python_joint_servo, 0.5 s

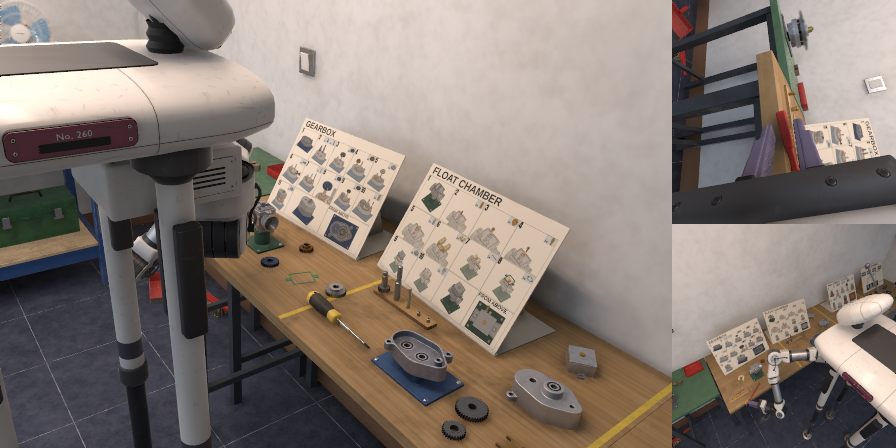R joints -56 97 -141 107 -157 105 59, 391 548 8, 77 63 -12, 11 5 99, 24. Torso joints 669. Base. Camera -163 -848 753, 56 71 -43, 80 -60 6
arm.servo_j([-0.978, 1.694, -2.462, 1.859, -2.748, 1.840, 1.031])
arm.gripper.move(0.024)
torso.move(0.669)
base.move(0.000, 0.000, 0.000)

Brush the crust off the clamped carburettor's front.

arm.servo_j([-0.969, 1.695, -2.469, 1.836, -2.758, 1.809, 1.025])
